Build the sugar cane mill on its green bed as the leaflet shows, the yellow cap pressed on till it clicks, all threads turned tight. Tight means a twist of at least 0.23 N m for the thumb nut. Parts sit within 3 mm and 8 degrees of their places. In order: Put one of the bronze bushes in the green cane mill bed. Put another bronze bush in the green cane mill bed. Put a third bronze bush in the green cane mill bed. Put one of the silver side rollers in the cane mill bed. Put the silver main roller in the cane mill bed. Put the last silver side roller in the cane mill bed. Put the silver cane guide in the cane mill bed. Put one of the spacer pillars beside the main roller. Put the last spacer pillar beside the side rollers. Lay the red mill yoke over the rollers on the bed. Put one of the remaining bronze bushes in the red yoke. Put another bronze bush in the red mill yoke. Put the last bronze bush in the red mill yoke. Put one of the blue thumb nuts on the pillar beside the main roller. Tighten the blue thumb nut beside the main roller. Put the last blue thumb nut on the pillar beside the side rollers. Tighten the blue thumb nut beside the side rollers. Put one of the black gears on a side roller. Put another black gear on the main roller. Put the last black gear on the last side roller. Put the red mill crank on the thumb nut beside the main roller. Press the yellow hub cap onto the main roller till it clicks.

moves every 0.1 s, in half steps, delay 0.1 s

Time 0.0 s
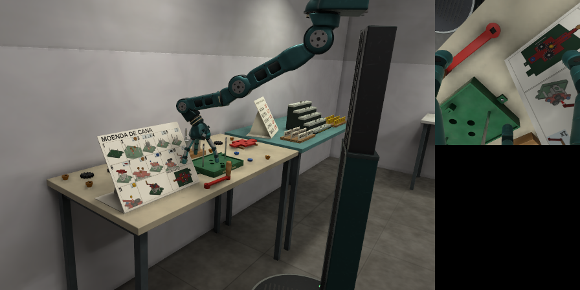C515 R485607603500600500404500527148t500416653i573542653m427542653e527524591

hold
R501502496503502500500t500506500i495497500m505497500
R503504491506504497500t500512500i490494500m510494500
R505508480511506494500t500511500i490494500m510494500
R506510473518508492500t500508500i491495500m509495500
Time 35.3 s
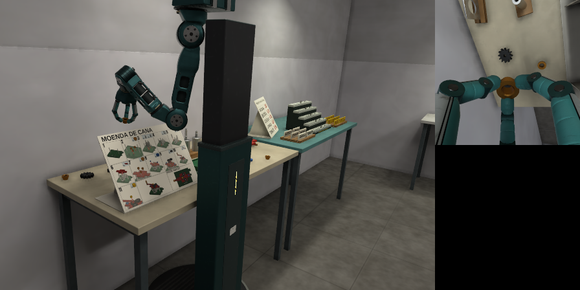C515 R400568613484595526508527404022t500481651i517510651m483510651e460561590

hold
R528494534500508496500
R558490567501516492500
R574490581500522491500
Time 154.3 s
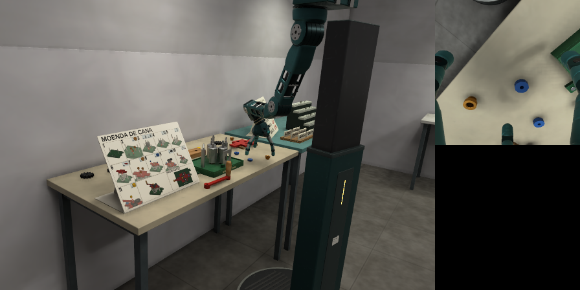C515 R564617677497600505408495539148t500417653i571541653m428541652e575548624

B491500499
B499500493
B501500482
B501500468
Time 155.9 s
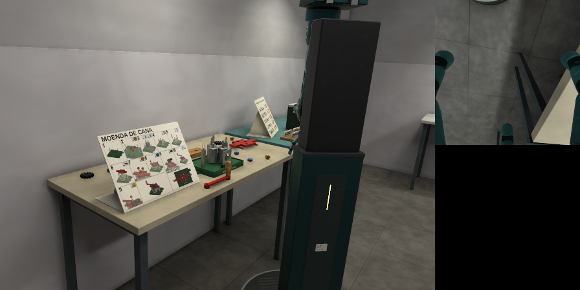C515 R627618680500600506444495583148t500417653i571541653m428541652e607548627

B500500460
B500500473
B500500486
R496500500500498500500 B502500497
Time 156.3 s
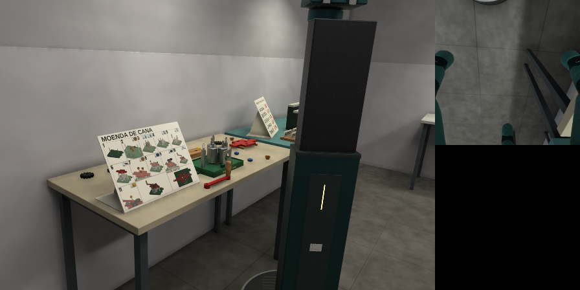C515 R640618676500600506455495589148t500417653i571541653m428541652e614548626

B509500507
B518500517
B528501525
B538501532
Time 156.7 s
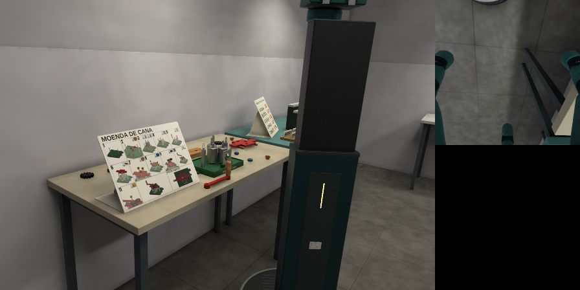C515 R637617682500600506452495588148t500417653i571541653m428541652e613548630

R499502507 B547502538
B554502544
B559503549
B564503553
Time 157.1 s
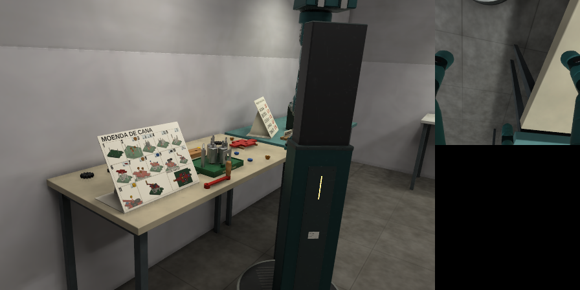C515 R623618706499600506442495581148t500417653i571541653m428541652e606548649

B568504556
B570504557
B570504557
B569504556
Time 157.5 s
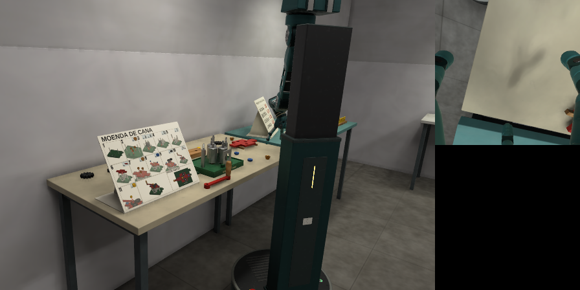C515 R598618736499600506429495570148t500417653i571541653m428541652e592548677

R498500498 B567504555
B564503551
B559503547
B552502542
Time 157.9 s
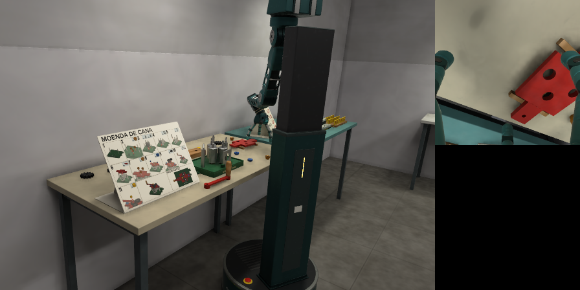C515 R573618759498600505420495559148t500417653i571541653m428541652e573548702

B544502536
B536501529
B527501522
R504496496 B518501514
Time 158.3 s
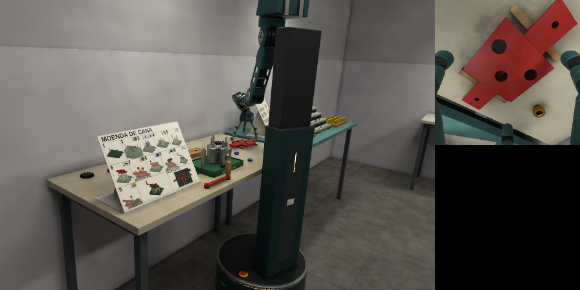C515 R550618775497600505413495549148t500417653i571541653m428541652e557548717

hold
hold
R504498496
hold
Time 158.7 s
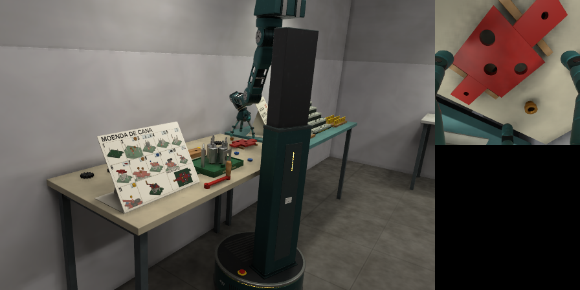C515 R547618777497600505412495548148t500417653i571541653m428541652e554548721

hold
hold
hold
hold
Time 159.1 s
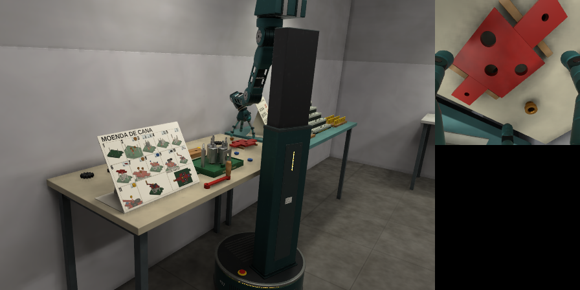C515 R547618776497600505412495548148t500417653i571541653m428541652e554548720

hold
R504500500502504500500 B500500500
R506504502502510502500
R510506504502516502500
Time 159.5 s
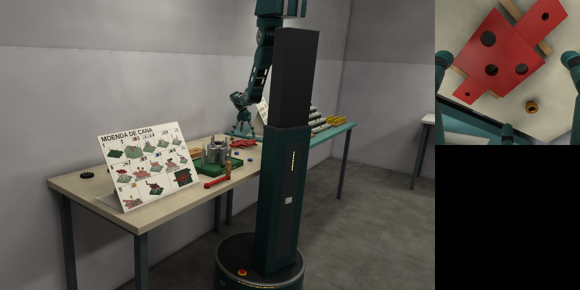C515 R547618776497600506413495550148t500417653i571541653m428541652e554548720

R512506507504522502500
R514506503504522502500
R512508499502522502500
R508512490498516500500
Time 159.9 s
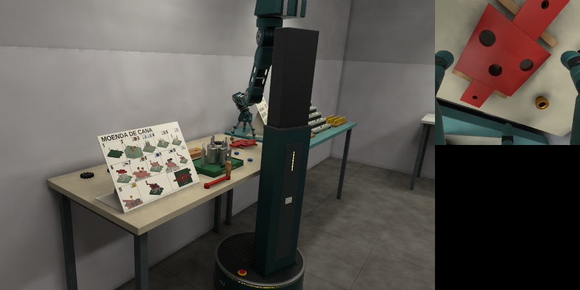C515 R550619777496600509422492562148t500417653i571541653m428541652e555548721

R505516484494508498500
R503512488
hold
hold
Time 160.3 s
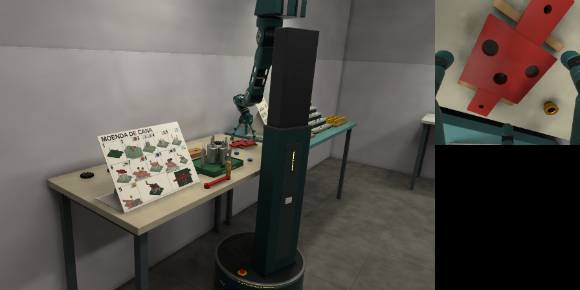C515 R551622775498600506426494566148t500417653i571541653m428541652e556548721

hold
R503510486492504498500
R505522476488506495500
R503532482490504496500
R500534492
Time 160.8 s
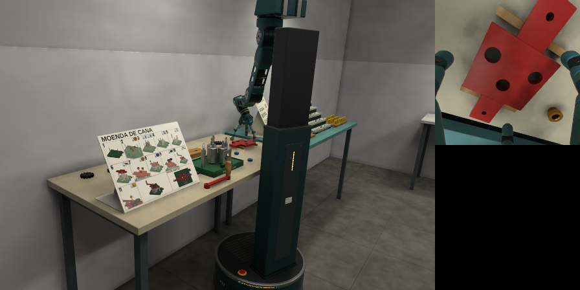C515 R551624772500600502427499568148t500417653i571541653m428541652e555547722

R500528498498502500500
R500520498
hold
R500502500
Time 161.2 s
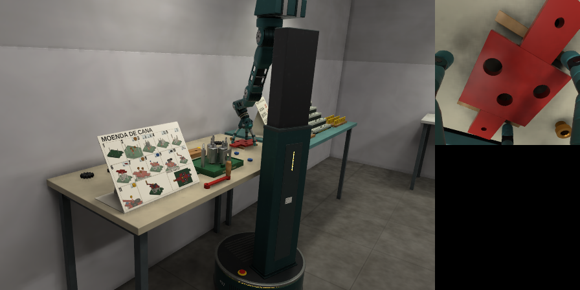C515 R552630771500600499428501569148t500417653i571541653m428541652e555545726

hold
hold
R500504500500498500500t500506500i496498500m505497500
R500506500t500511500i491495500m510494500
Rt500511500i490494500m510494500
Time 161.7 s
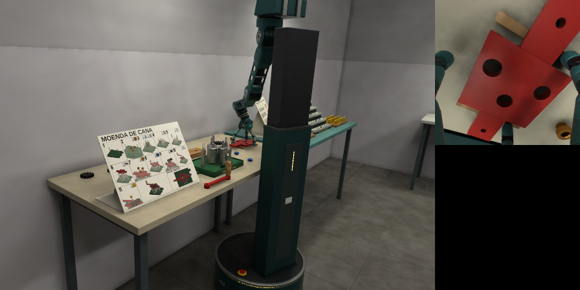C515 R552630771500600500428501569148t500417653i571541653m428541652e554545726

R500502500t500508500i490494500m511494500
R500502498500500500500t500506499i490494500m511494500
Rt500504499i499499500m501500500
R502502498t500505500i500500501
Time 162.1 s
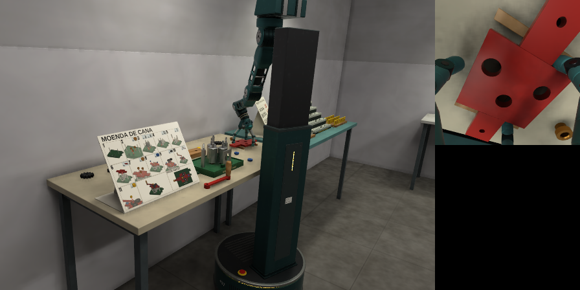C515 R551631772500600500427500569123t500432653i562536652m439535652e554545726

Rt500506500
Rt500507501
Rt500506500
Rt500505500
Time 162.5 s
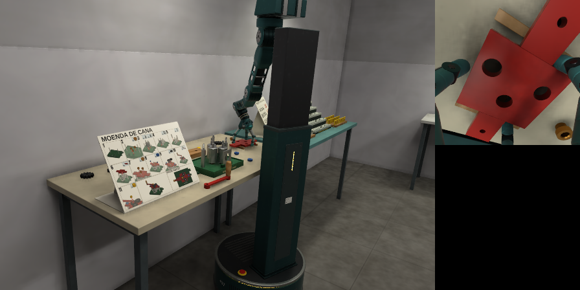C515 R552631771500600500427500569120t500439653i563536652m438536652e555545726

Rt500498500m502499501
Rt500504501i482490502m520489502
Rt500519499i464479499m537479498
Rt500531496i451472493m549472492
hold
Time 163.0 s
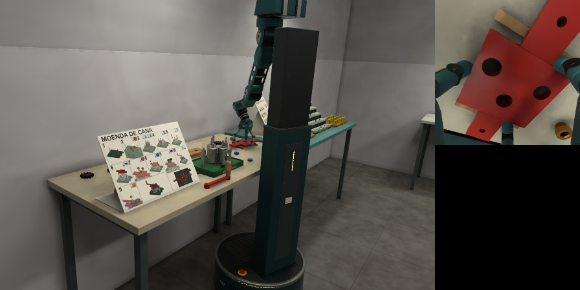C515 R551631772500600500427500568114t500443653i561535653m441534652e555545726

R500502498
R500500498
R500496498
R500492498
R500484500
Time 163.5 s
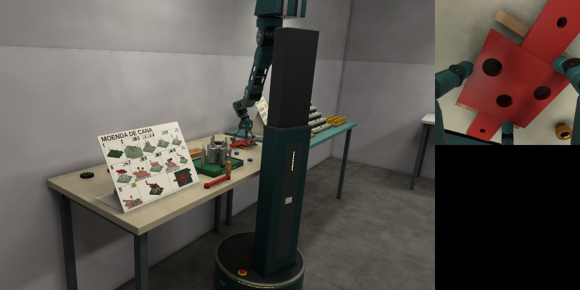C515 R552631771500600500427500569113t500443653i560535653m441534652e555546726

R500478500
R498474500504496504500
R496474496506492506500
R496464492508488508500
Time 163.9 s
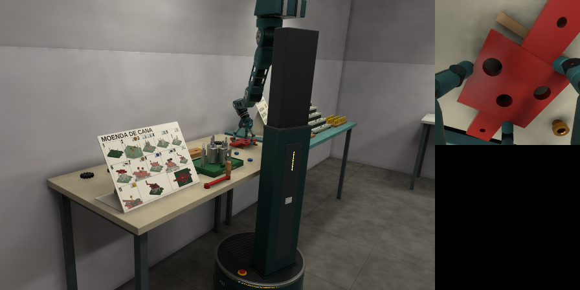C515 R551628771499600500426499567113t500443653i560535653m441534652e555547724

R497462488510486510500
R497466482509482514500
R495470478509478516500
R493468478511472517500
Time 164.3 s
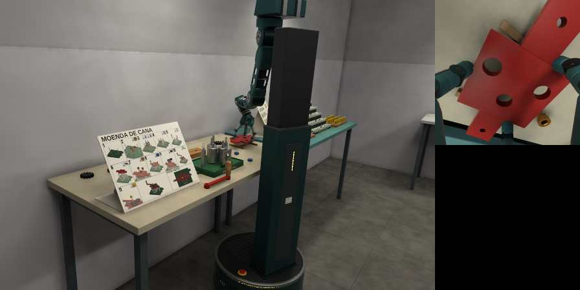C515 R550623768490599505419489557113t500443653i560535653m441534652e558551714

R491470476509468514500
R489470471507466514500
R489470471507466512500
R489472471506466510500
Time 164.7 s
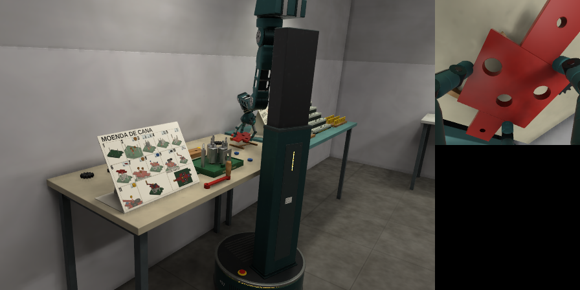C515 R548618763478597507410477536113t500443653i560535653m441534652e561554702

R489472471504464508500
R487472471504464506500
R487472471502464506500
R487472469502464504500
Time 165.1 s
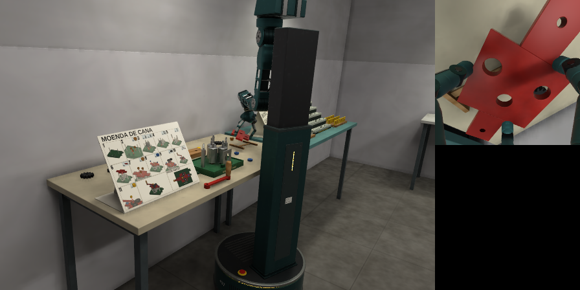C515 R545614757472596503405472513113t500443653i560535653m441534652e563555694

R489472469500464502500
R487472471500464502500
R489474473500466502500
R493480482500478502500
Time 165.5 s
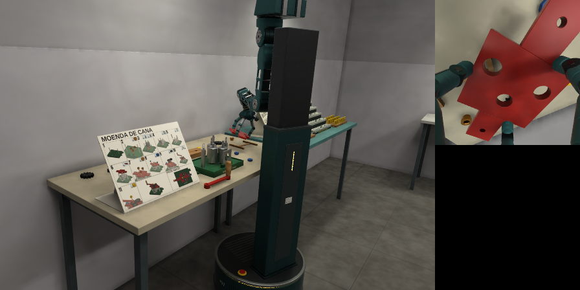C515 R542609750471595494406470484113t500443653i560535653m441534652e564555689

hold
hold
hold
R497484488500486502500
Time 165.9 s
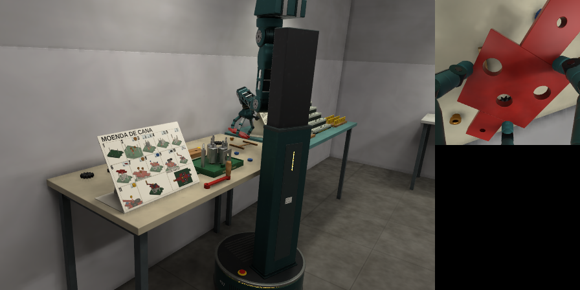C515 R541608749471595492407470478113t500443653i560535653m441534652e565555688

R489476475500470502500
R485472467500462502500
R487472469500462500500
R487472469500462500500
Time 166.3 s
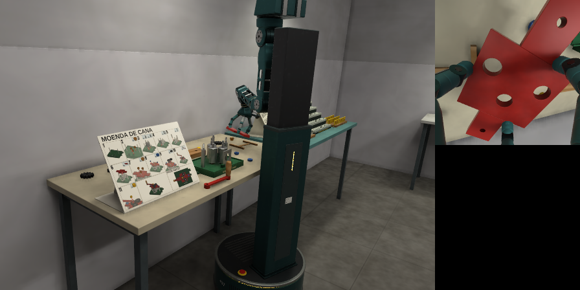C515 R539605744473595486414470459113t500443653i560535653m441534652e566555685

R487472471500464502500
R487472471500464502500
R487472471500464502500
R487472469500462502500
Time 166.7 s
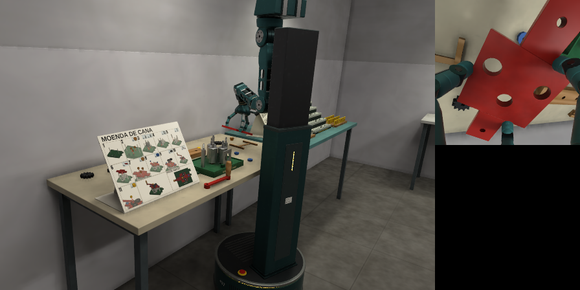C515 R536601738478595480428470437113t500443653i560535653m441534652e568555682

R487472469498462502500
R487472471498464500500
R485472471500464500500
R485472469500464502500
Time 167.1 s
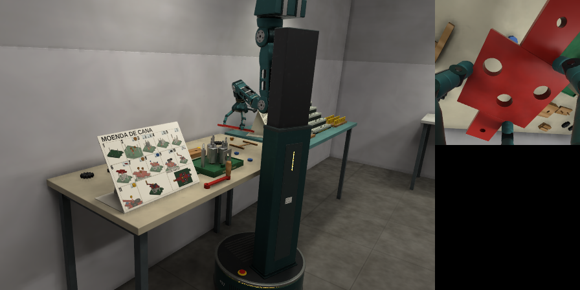C515 R533597731485595474448470420113t500443653i560535653m441534652e570554680

R487472469498464502500
R487474471498464502500
R487474471500464500500
R485472471500464500500
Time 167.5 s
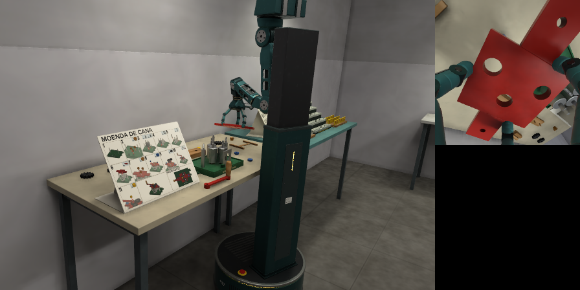C515 R530593725492595471472470409113t500443653i560535653m441534652e573554679

R485472469498462502500
R485472471498462502500
R487472469498464500500
R487472471498464500500
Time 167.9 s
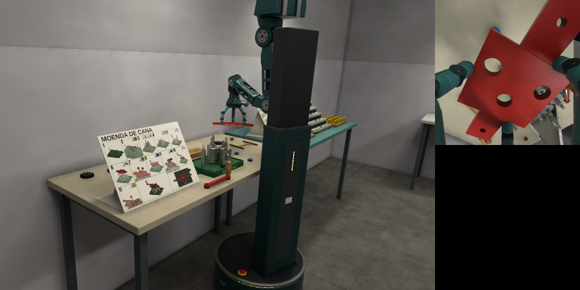C515 R527588718500595470499470405113t500443653i560535653m441534652e574554680

R485472471498464502500
R485472471498464502500
R485472469500464500500
R485472469500464500500
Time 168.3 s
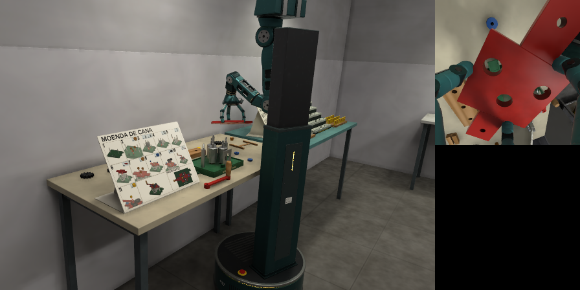C515 R525584712508595471524470408113t500443653i560535653m441534652e575554682

R485472469498464502500
R487474469498462502500
R487474469498462500500
R487474471500464500500
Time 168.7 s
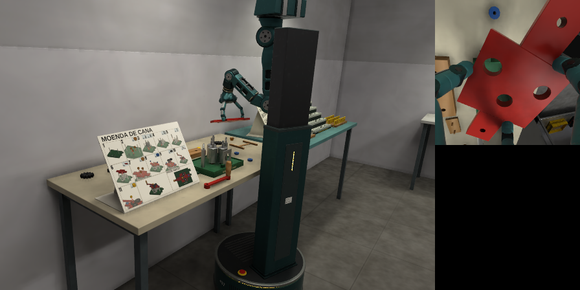C515 R522580705516595475549470418113t500443653i560535653m441534652e574554684

R485474471500464502500
R487476471498466502500
R489478473498470502500
R491482478500474500500
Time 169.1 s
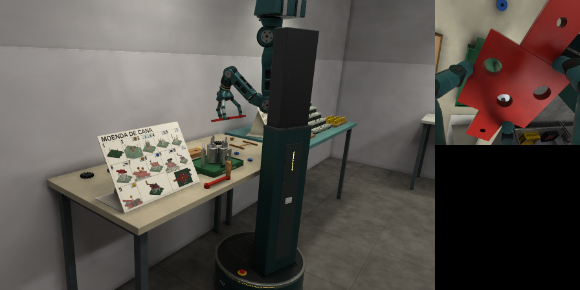C515 R519577700521596479567471432113t500443653i560535653m441534652e572555686

R495484480500480500500
R501490486498486500500
R506494490498492498500
R510496492498498496500
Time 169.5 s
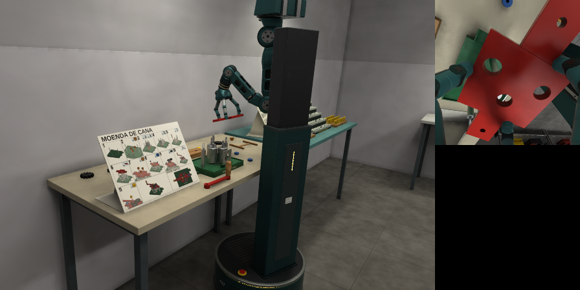C515 R519575696524596483577471444113t500443653i560535653m441534652e571555687

R510496494
R506496498498502498500
hold
hold
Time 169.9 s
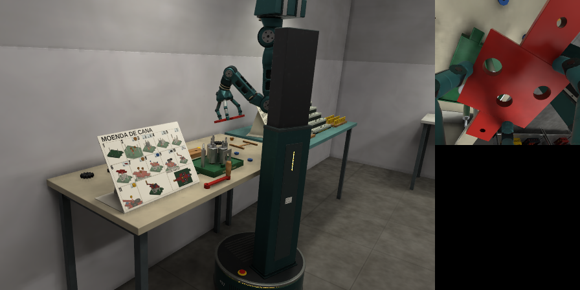C515 R520576695525595482577469444113t500443653i560535653m441534652e572555687

hold
hold
R498492498
R496492494
R494494492
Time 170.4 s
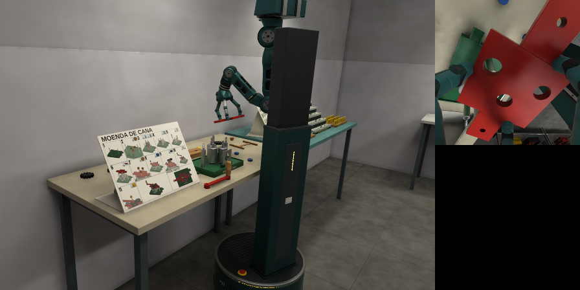C515 R520576695525595482577469444113t500443653i560535653m441534652e572555687

R492494490
R491494486
R487494477498498502500
R481496471
